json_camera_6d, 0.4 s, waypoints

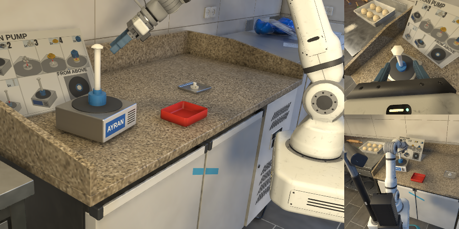R -181 -213 1215, -77 63 13, -14 -37 92, 63. Camera 535, 7 -93 -36
{"arm": {"position": [-0.181, -0.213, 1.215], "rotation": [-0.626, -0.685, -0.372, -0.143, -0.368, 0.919], "gripper": 0.063}}

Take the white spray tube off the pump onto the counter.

{"arm": {"position": [-0.228, -0.170, 1.215], "rotation": [-0.624, -0.686, -0.374, -0.144, -0.370, 0.918], "gripper": 0.052}}
